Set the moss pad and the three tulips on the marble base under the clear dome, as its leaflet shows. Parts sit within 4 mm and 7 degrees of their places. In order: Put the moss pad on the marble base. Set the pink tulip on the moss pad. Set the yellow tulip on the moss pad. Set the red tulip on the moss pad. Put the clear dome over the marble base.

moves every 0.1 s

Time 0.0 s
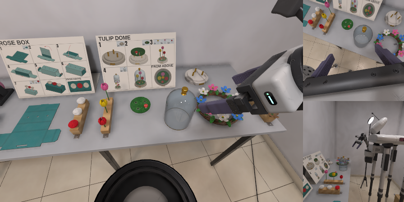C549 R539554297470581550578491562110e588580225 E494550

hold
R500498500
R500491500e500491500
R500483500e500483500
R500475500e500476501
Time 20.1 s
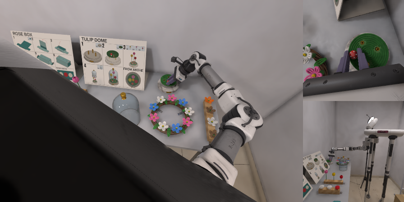C551 R528645399443581514518496598021e578597303 E534552

R500505500
R500505500
R500505500
R500506500
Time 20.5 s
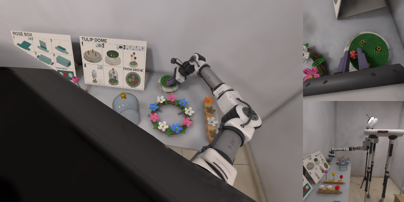C551 R527647399443581514518496598021e577598303 E534552

R500506499
R500505499
R501503500
hold
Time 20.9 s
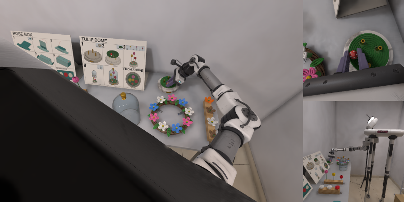C551 R528649399443581514518496598021e577599303 E534552

R500501500
hold
hold
R500501500500500500512
hold
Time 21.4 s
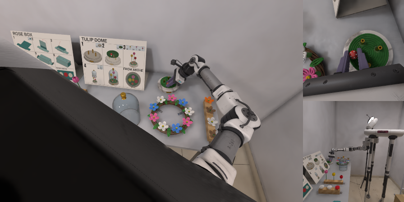C551 R528649399443581514518496598023e577599303 E534552

hold
hold
hold
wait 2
R500495500
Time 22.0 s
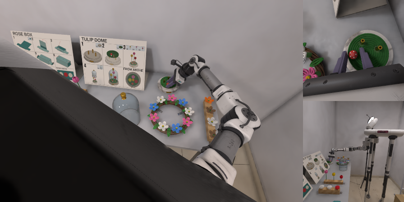C551 R528649399443581514518496598033e577599303 E534552

R500488500
R500478498
R499472493
R494471480
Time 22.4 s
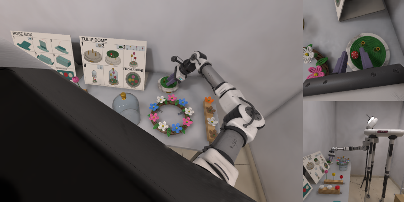C552 R528642398443581514518496598033e579596302 E534552

R487475469501502500505
R472480471502507500500
R457484482503511500508
R446488492504513500500
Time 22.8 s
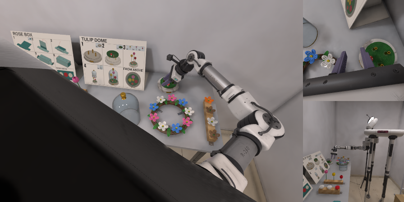C551 R517634387445581520526494596041e586593294 E534552

R444490498505513500504
R444490501505513501500
R445490501505514501503
R444489501504514501500
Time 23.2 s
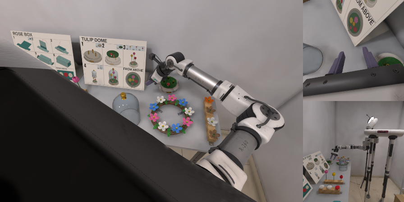C551 R495630387450579535544488589048e583588299 E534552

R444489501504514502504
R444489501505514502500
R445490501505514502504
R445490500504514502500
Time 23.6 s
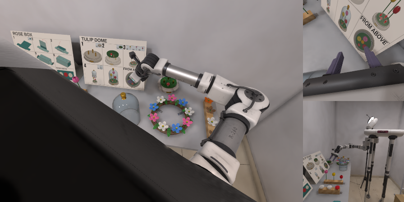C551 R473626387457576549560484578056e573582310 E534552

R445490501504514502500
R445489500504514502500
R445490500504514503500
R445490500504514503500
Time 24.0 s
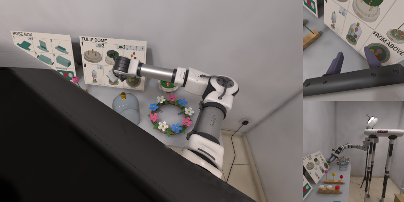C551 R451622387465572560574482565056e556582323 E534552

R445490500504514503500
R445489499504514503500
R446490499504514503500
R446490499503514503500
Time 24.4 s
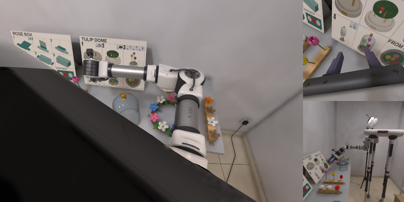C551 R429618387475567570586482548056e532582332 E534552

R446490499503514503500
R446491498503514504500
R448493498503513504500
R452497498503512503500
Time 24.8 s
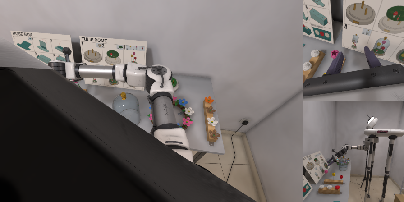C551 R407614387486563576594485530056e505581334 E534552

R458501498502511502500
R468508498502508502500
R478513499501506502500
R489515500
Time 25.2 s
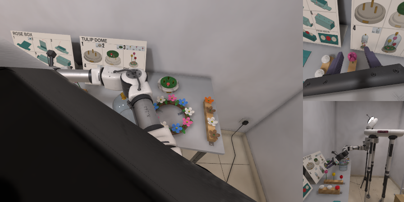C551 R394617387494561579598488517056e486582330 E534552

R495512500
R499507501
hold
R500501500
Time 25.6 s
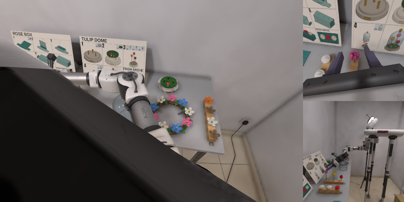C551 R392620387494561579598488517056e484584329 E534552

hold
hold
R500503502500500500497
R500508504
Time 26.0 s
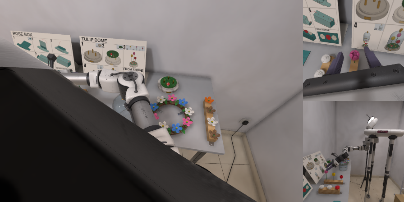C551 R392620387494561579598488517056e484584329 E534552

R500514506
R500518507501500500497
R501519507
R500519505500500500497
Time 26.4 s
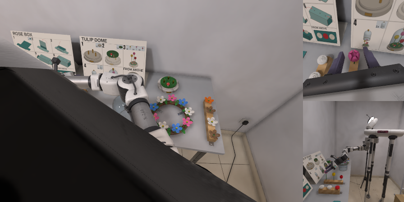C551 R392627390494561579598488516051e484587329 E534552

R500515502
R500510501500500500497
hold
R500502500500500500497
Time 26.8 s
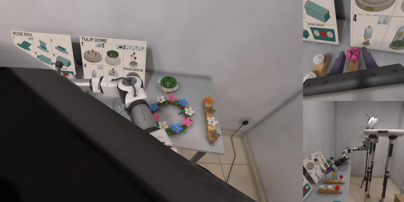C551 R392631390494561579598488516045e484589329 E534552

hold
R500500500500500500497
hold
R500500500500500500497
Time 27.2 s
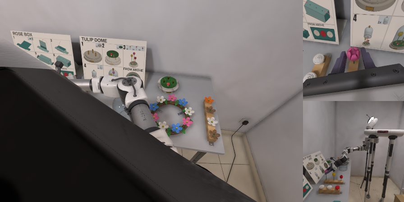C551 R392631390494561579598488516039e484589329 E534552

R500500500
R500500500500500500497
hold
R500500500500500500497
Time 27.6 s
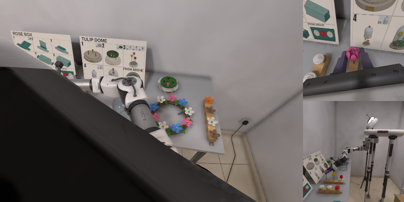C551 R392631390494561579598488516033e484589329 E534552

hold
hold
R500500500500500500497
hold
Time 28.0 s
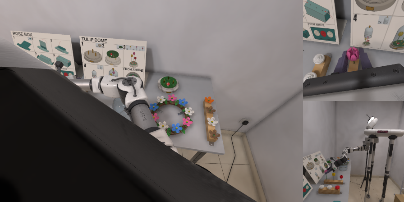C551 R392631390494561579598488517030e484589329 E534552

hold
R501495500500501500497
R501488500
R500477500
R502469500
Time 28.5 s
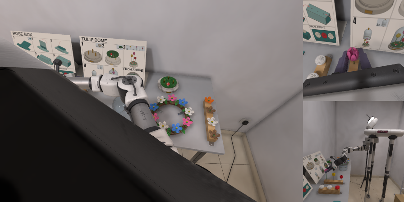C552 R392627390495561579598488516028e484587329 E534552

R512463501500499500497
R524462501
R539468501
R548478501500499500500e551487510
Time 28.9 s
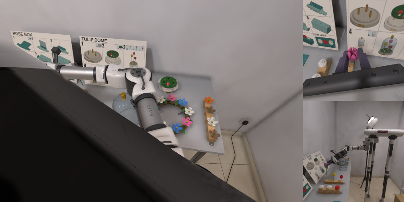C551 R401613390494561579598488517026e493580332 E534552

R555488502500499500497
R557493502500499500500
R557495501500499500500
R557496501
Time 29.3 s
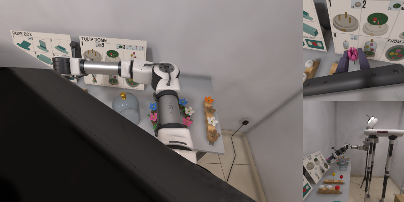C552 R423608391492560579598488519024e516578334 E534552

R557497501499499500500
R558497501499498500497
R558496501
R557496501500499500500
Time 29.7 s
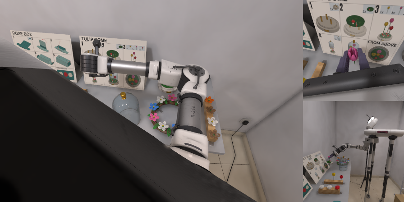C552 R446606391490561579597488521023e540578330 E534552

R557496501500499500500
R557497501
R558496501500499499500
R557496501500499499497e549497468
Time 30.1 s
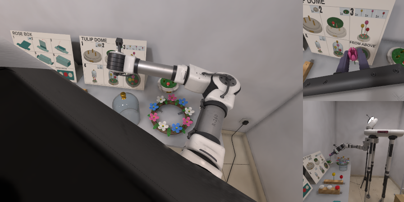C552 R469605391489561579597488522022e561579320 E534552

R557495501500499500500e547497465
R558495501500499500500e544500462
R558496501499499500500
R558496502500498500500
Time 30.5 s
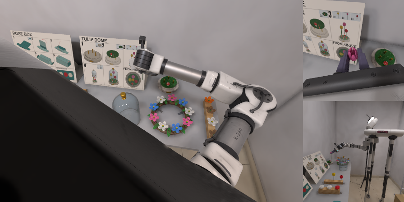C552 R492603391488561579596488524022e578579305 E534552

R557497503
R557498504500499500500
R556501509499499500500
R553504517
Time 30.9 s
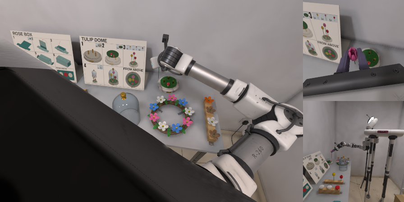C551 R515603393486561578596488526021e590581290 E534552

R543510528500499500500
R532516537
R518520540
R509520538e487505521
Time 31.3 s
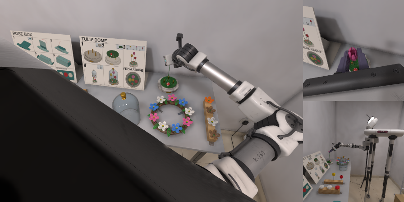C552 R529608406485561578596489527021e590584289 E534552

R504519530
R503517522
R501516512
R500513505
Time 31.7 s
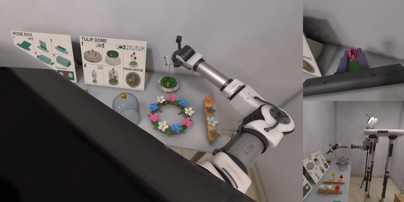C552 R530615416485561578596488527021e586587294 E534552

R499507501
hold
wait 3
R500500500
R501501500
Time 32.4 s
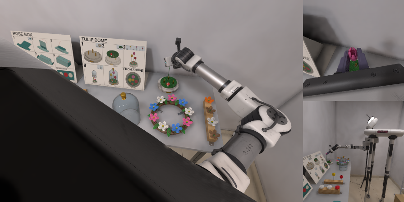C551 R530617416486561578596488527021e586588295 E534552

R503503500
R503505500
R501506500
R500506500
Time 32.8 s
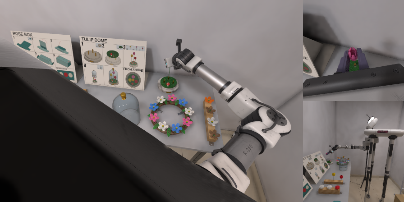C551 R531619416485561578596488527021e586589294 E534552

R500506500
R500505500
R500505500
R500505500
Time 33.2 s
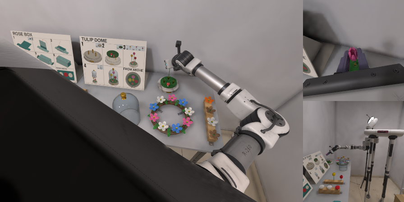C551 R531621416485561578596489527021e586590294 E534552

R500506500
R500506500
R500506500
R500505500
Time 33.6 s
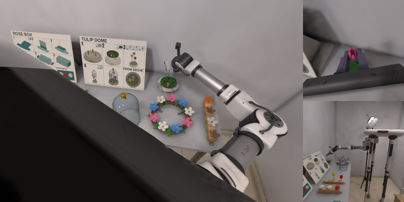C551 R531623416486561578596488527021e586592294 E534552

R500505500
R500505500
R500505500
R500503500
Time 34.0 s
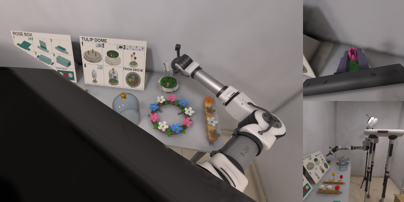C551 R531625416485561578596489527021e586593294 E534552

hold
hold
R500500500500500499519
hold
hold
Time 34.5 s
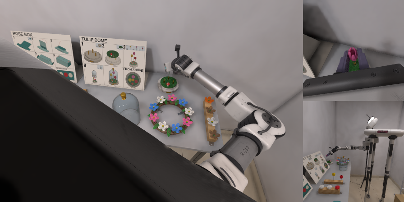C551 R531625416486561578596488527029e586593294 E534552

hold
hold
hold
hold
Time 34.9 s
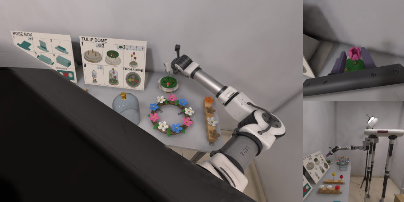C551 R531625416486561578596488527040e586593294 E534552

hold
hold
hold
hold
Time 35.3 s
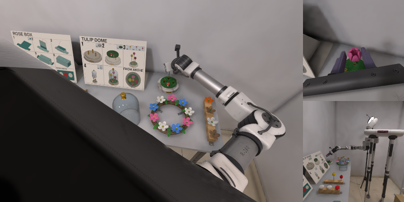C551 R531625416486561578596488527040e586593294 E534552

R500495500
R500488499
R498478497
R494473495500500501503
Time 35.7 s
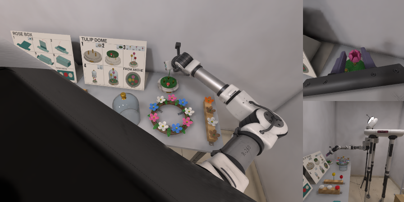C552 R531621416486561578596488527040e586591294 E534552

R480474490500502501500
R464482486500504500505
R451491483500505500500e487494519
R448498483500506500500
